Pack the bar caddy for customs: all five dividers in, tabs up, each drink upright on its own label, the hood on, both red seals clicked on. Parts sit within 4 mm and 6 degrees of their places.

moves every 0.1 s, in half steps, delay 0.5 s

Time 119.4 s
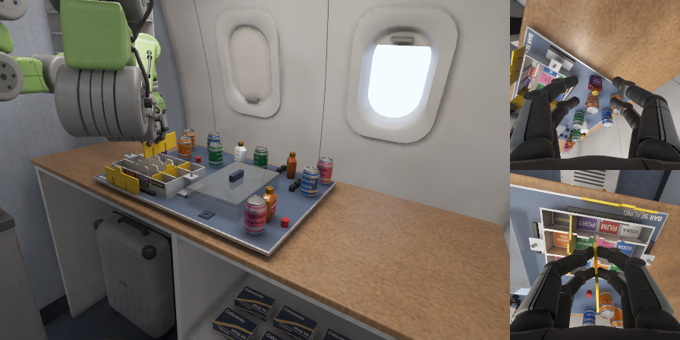C522 R424569470500600500409500542000t519495644i518507645m482508645r482495645e439534401 L390553525518598500496501600050t518533646i518467646m482467646r482533646e367522456

hold
R500500497
hold
hold
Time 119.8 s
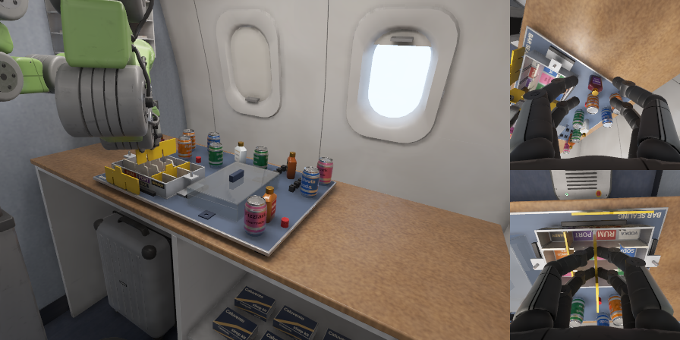C522 R421573467500600500416500554000t519495644i518507645m482508645r482495645e438537398 L390553526518598500496500600050t518533646i518467647m482467646r482533646e367522456

hold
R502500496503502500500t500531477i500454460m500454460r500545460
R504502492504502502500t500527483i500459469m500459469r500540469
R502508493t500522487i500465476m500465476r500534476
R502516496t500519489i500468479m500468479r500531479e502508493
R500526497t500518490i500471482m500470482r500529482e502508493
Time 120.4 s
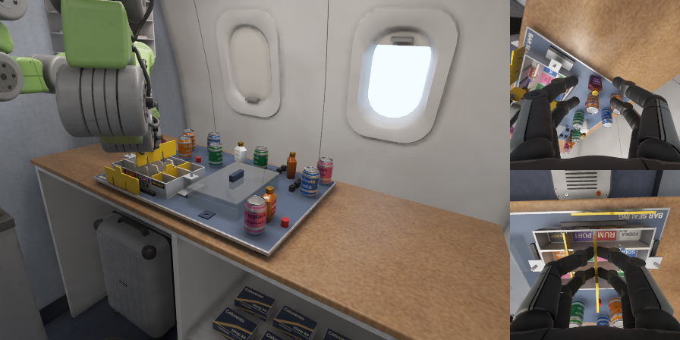C522 R421574467500600500416500554000t519495644i518507645m482508645r482495645e438539397 L390553526518598500496500600050t518533646i518467646m482467646r482533646e367522456

R500534497t500517491i500473484m500472483r500527484e504510492
R500538497t500516492i500474485m500474485r500526485
R500538497t500515492i500475486r500525485
R500536497i500476486m500475486r500524486
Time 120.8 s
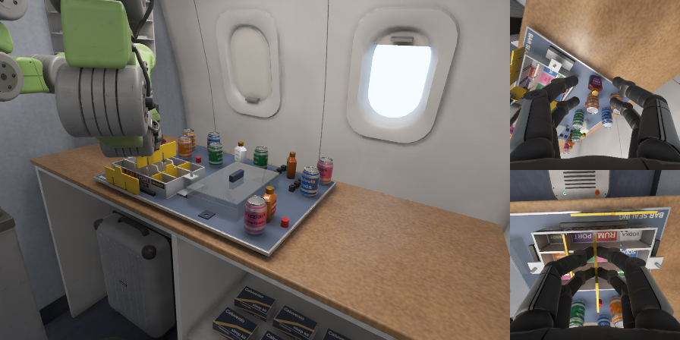C522 R421575467499600502416498555000t518494645i518507645m482508645r482495645e438541396 L390553525518598500496500600050t518533646i518467646m482467646r482533646e367522456

R500532497t500515492m500476486
R500522497i501477487m501477487
R502512499t500514493r501523487
hold
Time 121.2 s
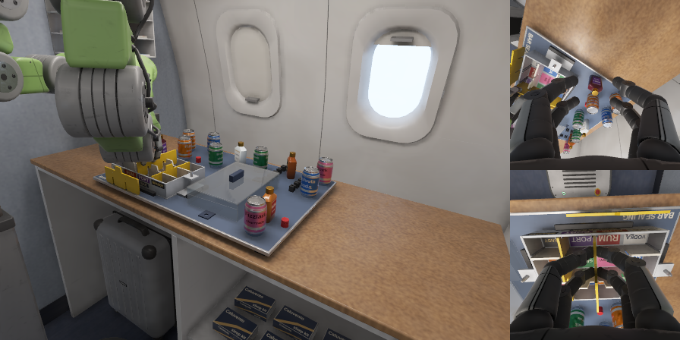C522 R421583467499600501416499555000t518494645i518507646m482508646r482494646e439543395 L390553526518598500496500600050t518533646i518467646m482467646r482533646e367522456

Ri501478488
hold
hold
R500502497t500507497i500488495m500488495r500512495
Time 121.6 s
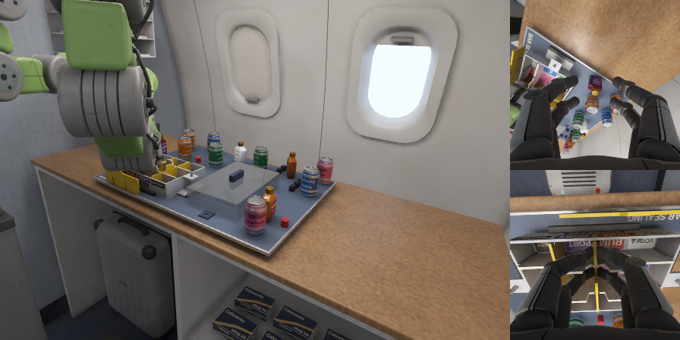C522 R421589467499600502416499555000t518493645i518507646m482508646r482494646e439547394 L390553526518598500496500600050t518533646i518467646m482467646r482533646e367522456

Rt499500500i500499500m500499500r500501500
Rt500499500i500501500m500501500r500499500
Rt500499500i500501500m500501500r500499500
Rt500498499i500502499m500502499r500498499
Rt500497500i500502500m500502500r500498500
Rt500490500i500509500m500509500r500489500
R500496497t500490501i500510501m500510501r500488501
R500482497m500507500r500490500
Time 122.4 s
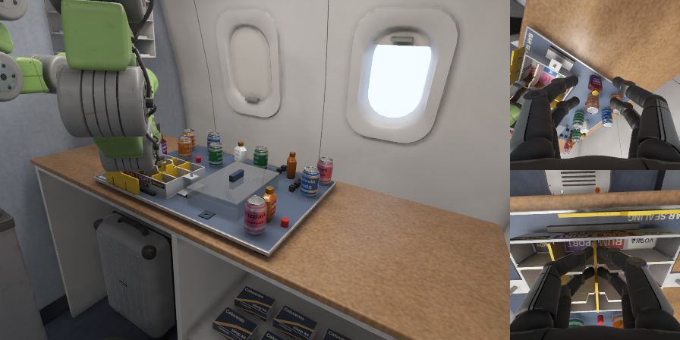C522 R421589467499600502416498555001t518492646i518509646m482510646r482493647e439547393 L390553525518598500496500600050t518533646i518467646m482467646r482533646e367522456

R499466496500498500500
R498448494500490500500m500501500
R494438492499478498500t500499500
R490450488498462494500
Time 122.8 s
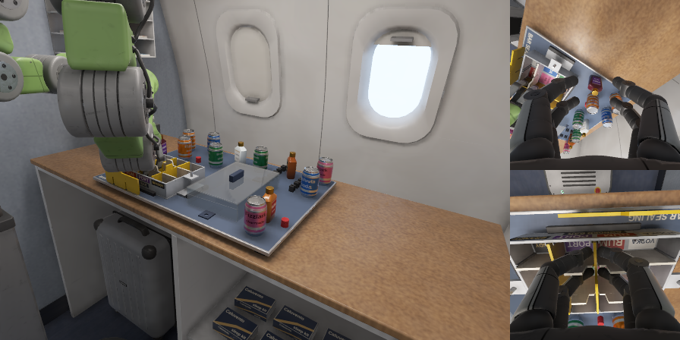C522 R421590467499600502416498555009t518488646i518512646m482513646r482489646e439547393 L390553526518598500496500600050t518533646i518467647m482467646r482533646e367522456

R484472485496450493500
R483488483496446493500
R484496485499444493500
R483500483499444493500
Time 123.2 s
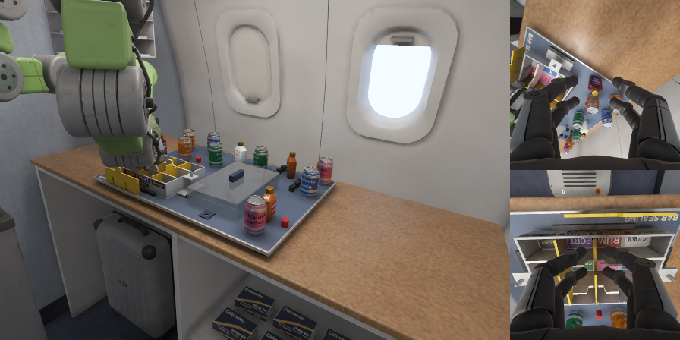C522 R421583466499600502414498552024t518480646i518520647m482520646r482480646e439544394 L390553526518598500496500600050t518533646i518467647m482467646r482533646e367522456

R483500483499444493500
R483498483501444492500
R483498483502444493500
R483500483502444493500
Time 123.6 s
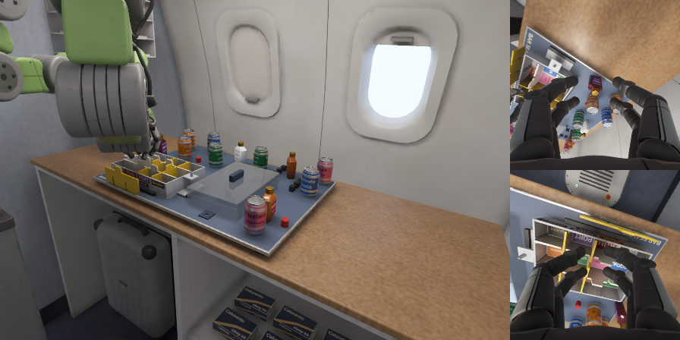C522 R418576464503600500402503520025t518480646i518520647m482520646r482479646e437537394 L390553526518598500496500600050t518533646i518467646m482467646r482533646e367522456

R484500482502444493500
R484500482503444495500
R483498483506446495500
R486498483505452496500
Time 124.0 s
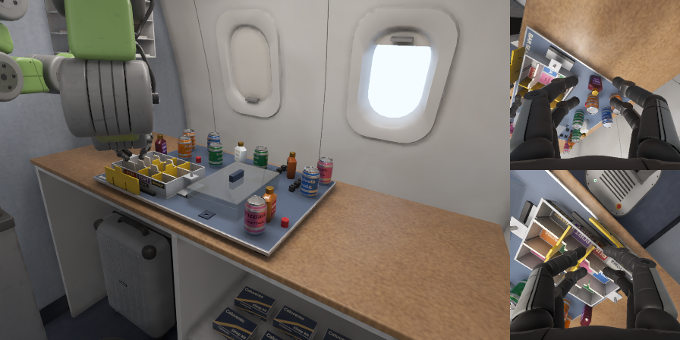C522 R414576461509600503403509478025t518480646i518520647m482520646r482479646e436535391 L390553526518598500496501600050t518533646i518467647m482467646r482533646e367522456

R488502486505460496500
R492510491503472497500
R496518493502484499500
R499514496500492500500
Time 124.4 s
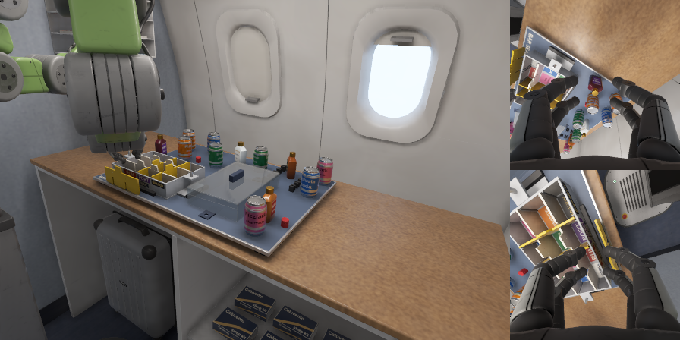C522 R411576458511599509422514440025t518480646i518520647m482520646r482479646e437535386 L390553526518598500496501600050t518533646i518467647m482467646r482533646e367522456

R500506497
hold
hold
hold
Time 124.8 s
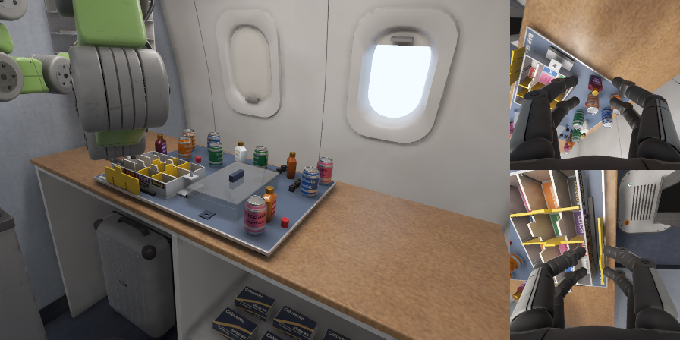C522 R408577456511598515444519419025t518480646i518520647m482520646r482479646e438536382 L390553525518598500496500600050t518533646i518467646m482467646r482533646e367522456

R502512496t500505500i500495500m500496500r500504500e504490492 Le500502500
R503526495
R503532495i500495500m500496500r500504500
R502532496503500500500t500505500i500494500m500496500r500505500
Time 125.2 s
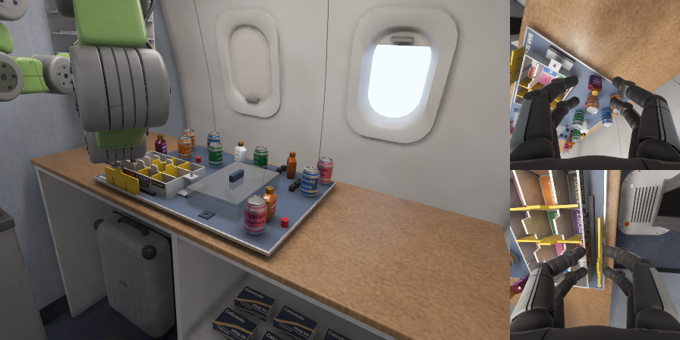C522 R408579455510598516447519417025t518480646i518520647m482520646r482479646e439537381 L390553526518598500496500600050t518533646i518467647m482467646r482533646e367522456

R500528497i500495500m500496500
R500526497t500505500i500494500m500496500r500505500
R500520497t500505500i500494500m500495500r500505500
R500512497t500505500i500494500m500496500r500505500
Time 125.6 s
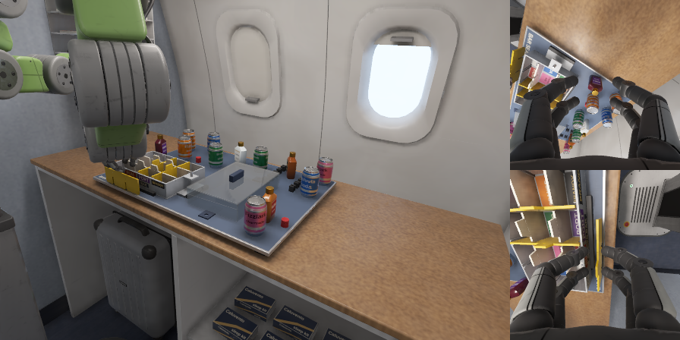C522 R408583455510598515447519417017t518484646i518516647m482517646r482482646e439537380 L390553525518598500496500600050t518533646i518467647m482467646r482533646e367522456

R500506497t500505500i500494500m500495500r500505500
R500502497t500499500i500499499m500495500r500505500
Rm500495500r500501500
R500498497t500510495i500485493m500489495r500512494
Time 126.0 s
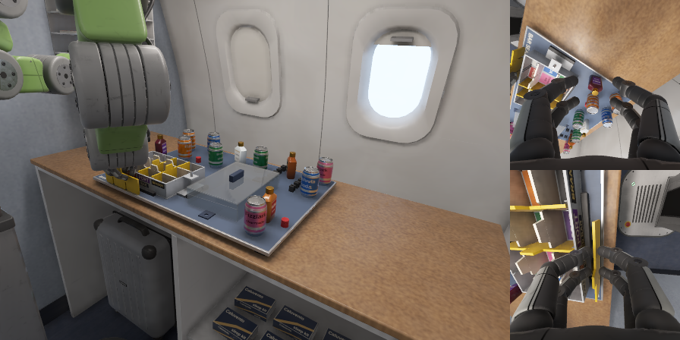C522 R408589455510598516447519418006t518489646i518511647m482513646r482487646e440540379 L390553526518598500496500600050t518533646i518467647m482467646r482533646e367522456

R502478499t500528485i500464477m500468479r500534478
R501454502500498500500t500539472i500450456m500453457r500549456
R502430506500490500500t500541467i500448448m500451450r500551450
R503418510497480500500
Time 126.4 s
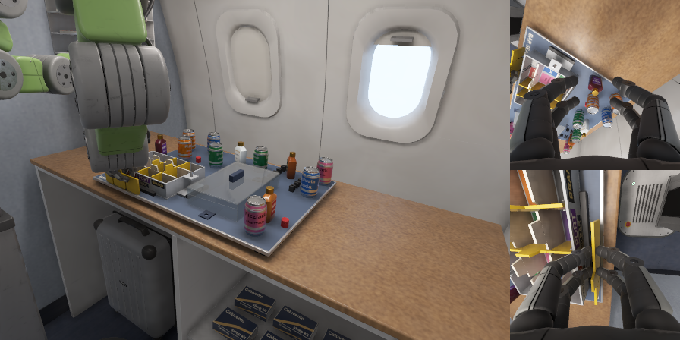C522 R408590455510598517447519418002t518490647i518508647m482508647r482491647e440540379 L390553525518598500496500600050t518533646i518467646m482467646r482533646e367522456

R507426520496466501500r500549452
R510442533496452501500i500448448e490482532
R511466538496446501500t500539469e491496536
R511486541496446501500e493492535
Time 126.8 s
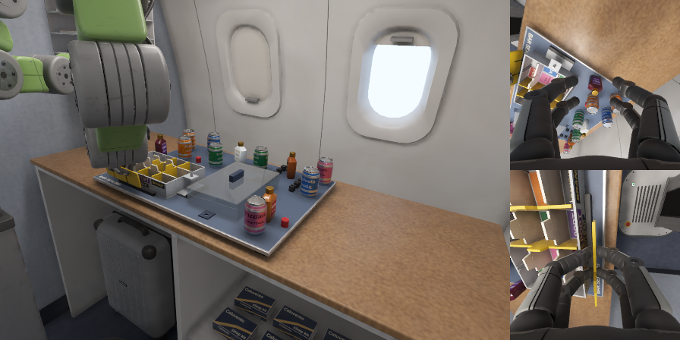C522 R408584455510598517448519417000t518494646i518506646m482506646r482493645e440539379 L390553526518598500496500600050t518533646i518467647m482467646r482533646e367522456

R511494541494444500500
R511498538494444500500
R511498538496444498500e497492539
R511498538497444500500
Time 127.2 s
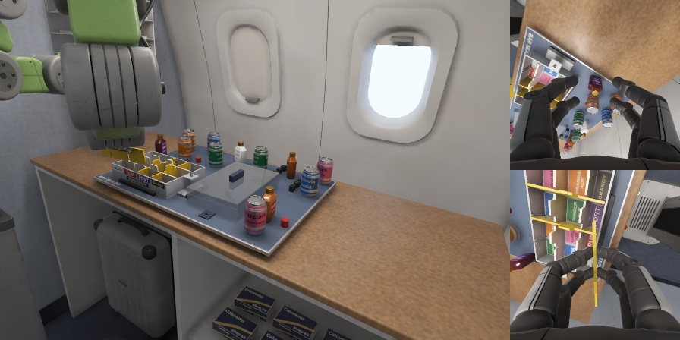C522 R410569461504599516474517405000t518494646i518506646m482506645r482494645e438532384 L390553525518598500496500600050t518533646i518467646m482467646r482533646e367522456

R511498538496444498500
R511498538497444497500
R511498538497444497500
R511498538497446497500
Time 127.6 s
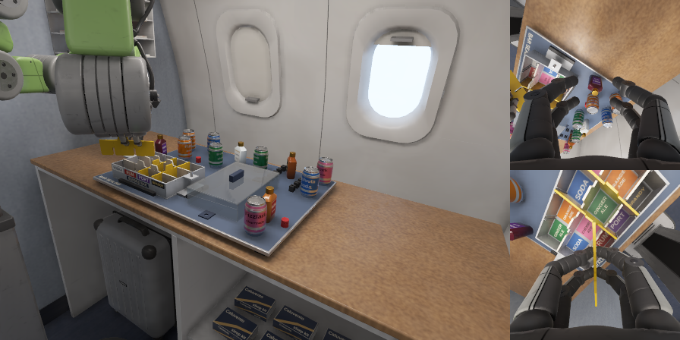C522 R412569470498599511515511402000t518494646i518506646m482506645r482494645e437529392 L390553526518598500496500600050t518533646i518467646m482467646r482533646e367522456

R509498535497450497500
R509500529497456497500
R507508520500466497500
R503518513502478499500
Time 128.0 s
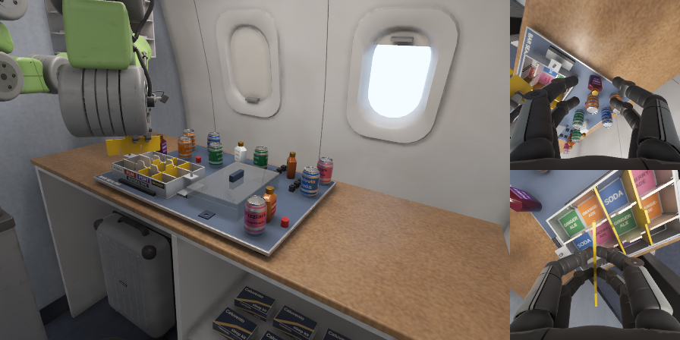C522 R414569479496600507554508416000t518494646i518506646m482506645r482494645e436526402 L390553526518598500496500600050t518533646i518467646m482467646r482533646e367522456

R501522504500490500500
R502516499
R502510499
hold
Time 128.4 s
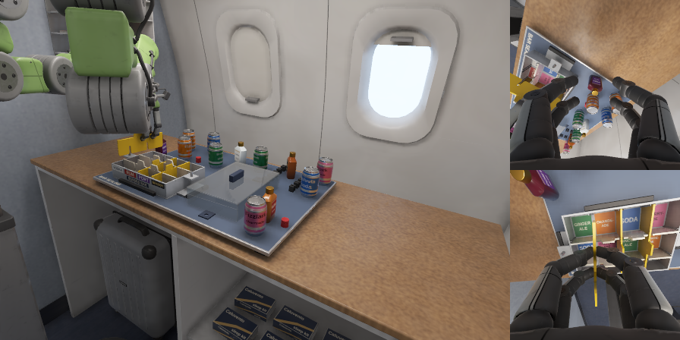C522 R416569487497600502580504440000t518494646i518506646m482506645r482494645e435521411 L390553526518598500496500600050t518533646i518467646m482467646r482533646e367522456

R500500497
hold
hold
hold
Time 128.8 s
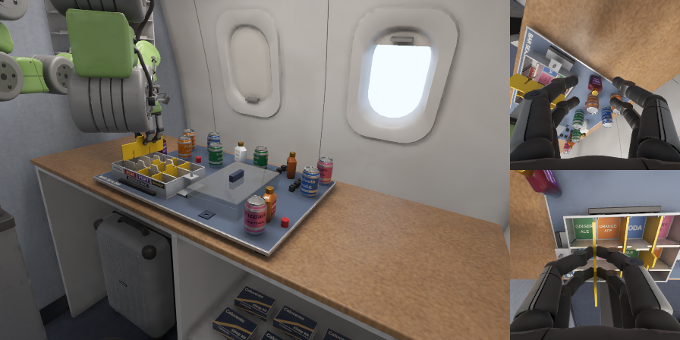C522 R416573488497600502584503446000t518494646i518506646m482506645r482494645e435522412 L390553526518598500496500600050t518533646i518467646m482467646r482533646e367522456

R502498496500498497500t500535474i500452458m500454458r500545460
R503502497500498494500t500530480i500457467m500459467r500540469
R502508499500498494500t500525484i500463474m500465474r500534476
R500516497t500523487i500466479m500468478r500531480
R500526497500500500500t500521488i500468481m500470480r500529482
R500534497t500520490i500470483m500472482r500527484
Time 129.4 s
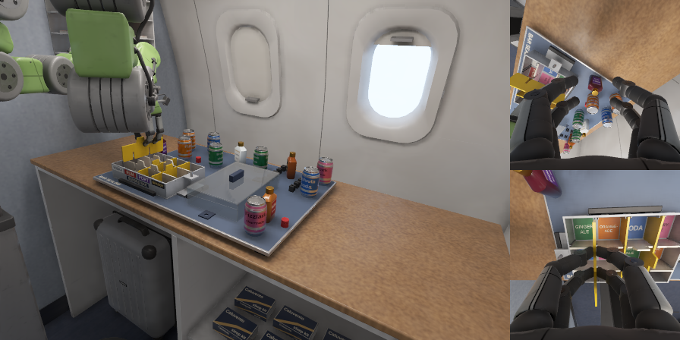C522 R416574488497600502584503446000t518494646i518506646m482506645r482494645e435522412 L390553526518598500496500600050t518533646i518467646m482467646r482533646e367522456

R500536497t500519490i500471484m500473483r500526485
R500538497t500518491i500472485m500474484r500525486
R500538497i500473485m500475485r500524487
R500532497t500518491
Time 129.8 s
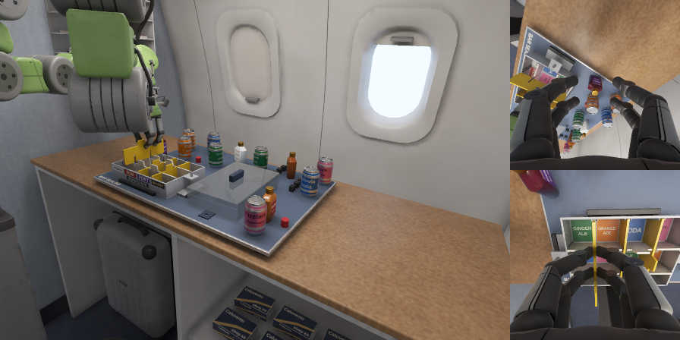C522 R416577488500600502585501447000t518493646i518507646m482507646r482493646e434523413 L390553526518598500496500600050t518533646i518467646m482467646r482533646e367522456

R500520497i500474486m500476486r500523487
R500510497t500517491
R500504497
Ri500475486
